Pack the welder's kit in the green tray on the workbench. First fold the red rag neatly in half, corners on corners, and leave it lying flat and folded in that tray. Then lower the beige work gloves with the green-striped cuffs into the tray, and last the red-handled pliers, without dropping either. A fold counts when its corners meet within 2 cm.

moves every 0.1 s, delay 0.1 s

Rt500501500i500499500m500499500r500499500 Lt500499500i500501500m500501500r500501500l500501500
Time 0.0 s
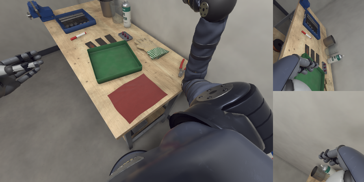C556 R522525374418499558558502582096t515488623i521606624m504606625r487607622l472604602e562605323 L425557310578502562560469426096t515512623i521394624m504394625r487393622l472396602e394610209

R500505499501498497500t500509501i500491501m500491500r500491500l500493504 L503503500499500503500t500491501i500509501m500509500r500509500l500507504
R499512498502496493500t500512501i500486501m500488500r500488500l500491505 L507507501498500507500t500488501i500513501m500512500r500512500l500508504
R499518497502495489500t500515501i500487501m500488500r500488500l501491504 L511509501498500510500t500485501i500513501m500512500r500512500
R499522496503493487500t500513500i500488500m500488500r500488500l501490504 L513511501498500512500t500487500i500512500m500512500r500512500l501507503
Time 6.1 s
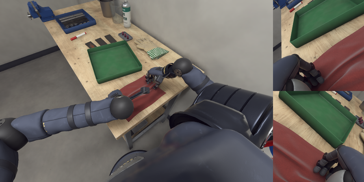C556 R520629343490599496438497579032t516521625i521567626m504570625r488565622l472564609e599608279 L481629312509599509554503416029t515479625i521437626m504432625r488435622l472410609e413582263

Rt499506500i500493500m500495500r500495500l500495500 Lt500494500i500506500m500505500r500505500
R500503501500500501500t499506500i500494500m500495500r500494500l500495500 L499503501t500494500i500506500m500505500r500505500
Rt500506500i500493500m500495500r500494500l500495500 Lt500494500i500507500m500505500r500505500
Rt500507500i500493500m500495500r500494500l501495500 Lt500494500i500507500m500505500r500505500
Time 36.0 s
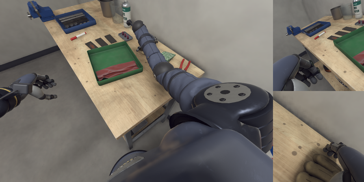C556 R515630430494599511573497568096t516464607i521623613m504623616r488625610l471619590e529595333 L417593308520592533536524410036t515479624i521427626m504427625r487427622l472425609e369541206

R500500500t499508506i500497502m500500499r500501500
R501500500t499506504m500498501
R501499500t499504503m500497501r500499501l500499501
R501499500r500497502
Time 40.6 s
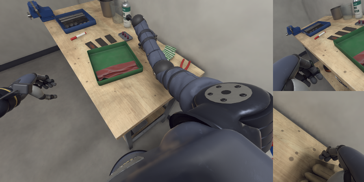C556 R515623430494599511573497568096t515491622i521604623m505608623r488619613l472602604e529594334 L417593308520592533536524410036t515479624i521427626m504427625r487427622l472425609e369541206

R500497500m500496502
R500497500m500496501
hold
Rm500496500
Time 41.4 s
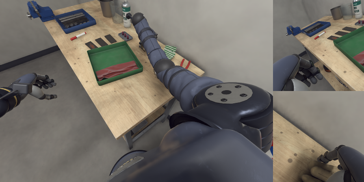C556 R515621430494599511573497568089t515495625i521595627m505601625r488620613l473597606e530593334 L417593308520592533536524410036t515479624i521427626m504427625r487427622l472425609e369541206

R499499499
R500498500
R500498500
R500497500
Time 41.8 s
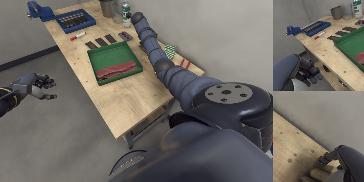C556 R515620430494599511573497568085t515497626i521594628m505599625r488620613l473595607e529593334 L417593308520592533536524410036t515479624i521427626m504427625r487427622l472425609e369541206

R500497500
R500496500
R500496500
R500496500t500501500m500499500
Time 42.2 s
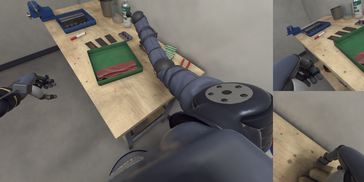C556 R515619430494599511573497568083t515497626i521593628m504598625r488620613l473595607e529592335 L417593308520592533536524410036t515479624i521427626m504427625r487427622l472425609e369541206

R500496499t500502500i500503499
R500496500t500504501i500502499m500498500
R500497500t500505501i500501499m500498500
R500496500t500505501i500501499m500498500r500499500l500499500
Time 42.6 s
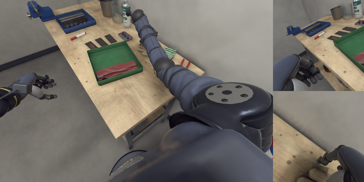C556 R515617430494599511573497568080t515500626i521592628m504597625r488620613l473595607e529592335 L417593308520592533536524410036t515479624i521427626m504427625r487427622l472425609e369541206

R500496500t500505501i500501499m500498500
R500496500t500505500i500501498
R500497499t500505500i500502498m500498500
Rt499488497i500512497m500497500r500499502l500493502
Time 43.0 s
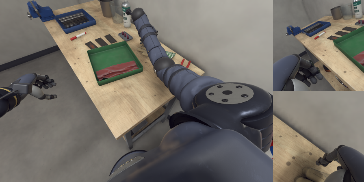C556 R515615430494599511573497568071t516507627i521589628m504594625r488619613l473594607e529591335 L417593308520592533536524410036t515479624i521427626m504427625r487427622l472425609e369541206

Rt499490497i500504498m500495500r500498503l500488502
Rt500493498m500495500r500496503
Rt500501499i500497499m500495500r500494504l500494500
R500500500t500504500i500496500m500495500r500494503l500494500
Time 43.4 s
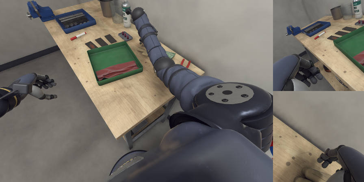C556 R515615430494599511573497568078t515499625i521594626m504589625r488617616l473583609e529591335 L417593308520592533536524410036t515479624i521427626m504427625r487427622l472425609e369541206

Rt500504500i500494500m500495500r500495503l500494500
Rt500504500m500495500r499495503l500494500
Rt500504500i500495500m499495500r499495502l500494500
Rt500504500i500495500m499495500r500494501l499494500
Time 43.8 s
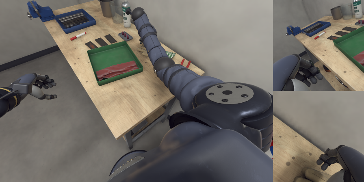C556 R515615430494599511573497568068t515503625i521588625m505583625r488610620l473576609e529591335 L417593308520592533536524410036t515479624i521427626m504427625r487427622l472425609e369541206

Rt500504500i500495500m500495500r500495501l499495500
Rt500504500i500495500m500495500r500494500l500495500
Rt500504500i501495500m500495500r500495500l500495500
Rt500504500i501495500m500495500r500495500l500495500
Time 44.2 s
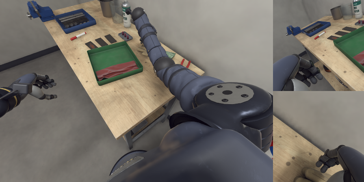C556 R515615430494599511573497568057t515508625i520582625m504577625r487602622l472569609e529591335 L417593308520592533536524410036t515479624i521427626m504427625r487427622l472425609e369541206

Rt500504500i500495500m500495500r500495500l500495500
Rt500504500i500495500m500495500r500495500l500495500
Rt500504500i500495500m500495500r500495500l500495500
Rt500505500i500495500m500495500r500495500l500495500
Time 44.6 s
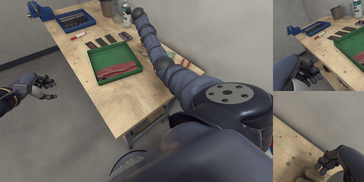C556 R515615430494599511573497568045t515513625i521575625m504570625r487595621l472562609e529591335 L417593308520592533536524410036t515479624i521427626m504427625r487427622l472425609e369541206

Rt500505500i500495500m500495500r500495500l500495500
Rt500505500i500495500m500495500r500495500l500495500
Rt500505500i500495500m500495500r500495500l500495500
Rt500505500i500495500m500495500r500495500l500497500
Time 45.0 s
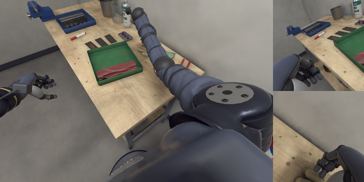C556 R515615430494599511573497568033t515519625i521569625m504564625r488589621l472556609e529591335 L417593308520592533536524410036t515479624i521427626m504427625r487427622l472425609e369541206

Rt500506500i500495500m500495500r500495500
Rt500506500i500495500m500495500r500495500
Rt500506500i500495500m500495500r500495500
Rt500506500i500495500m500494500r500495500
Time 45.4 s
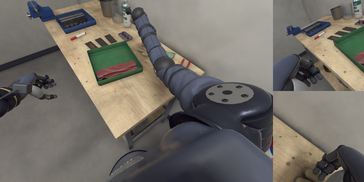C556 R515615430494599511573497568020t515525625i521562625m504557626r488582621l472553609e529591335 L417593308520592533536524410036t515479624i521427626m504427625r487427622l472425609e369541206

Rt500506500i500495500m500495500r500495500
Rt500506500i500495500r500495500
Rt500506500i500495500r500495500
Rt500502500i500498500m500504500r500490500l500503500
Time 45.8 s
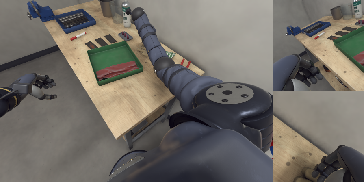C556 R515615430494599511573497568006t515533625i521556626m504551626r488576621l472553609e529591335 L417593308520592533536524410036t515479624i521427626m504427625r487427622l472425609e369541206

Rt500492500i500512501m500518502r500493500l500515500
Rt500485500i500523501m500520500r500504500l500522500
Rt500481500i500529500m500526499r500511500l500525501
Rt500474500m500525499r500518501l497526499
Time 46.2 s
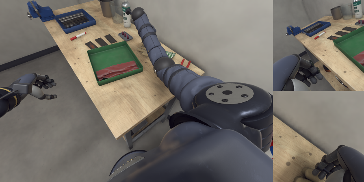C556 R515615430494599511573497568024t515528625i521566627m504566627r488570622l472567609e529591335 L417593308520592533536524410036t515479624i521427626m504427625r487427622l472425609e369541206

Rt500472500i500524499m500526500r500524500l500521496
Rt500475498i500521498m500525498r500523500l500521491
Rt500477493i500524492m500521495r500525494l501519489
Rt500478490i500524487m500522489r500528487l499524483
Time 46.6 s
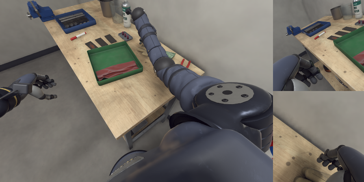C556 R515615430494599511573497568090t515495625i521599626m504599626r487597622l472597606e529591335 L417593308520592533536524410036t515479624i521427626m504427625r487427622l472425609e369541206

Rt501477486i500524484m500519488r500524485l498520482
Rt498484488i500515489
Rt499491491i500508493m500508494r500507494
Rm500506495r500504497l499503496
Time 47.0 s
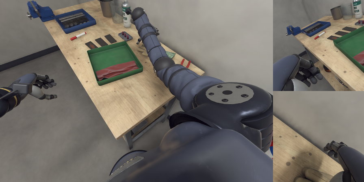C556 R515615430494599511573497568096t515469612i521627609m504624613r487627607l471621588e529591335 L417593308520592533536524410036t515479624i521427626m504427625r487427622l472425609e369541206

Rt501498498i500501499l499503496
R495509499499500501500
R489521497497499503500
R488526497497498503500
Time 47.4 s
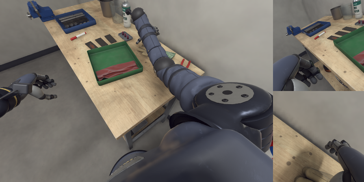C556 R514617430493599510573498568096t515464606i521630607m504630608r487631604l470623586e529591335 L417593308520592533536524410036t515479624i521427626m504427625r487427622l472425609e369541206

R492523498
R497518499
R500515500
R500514500
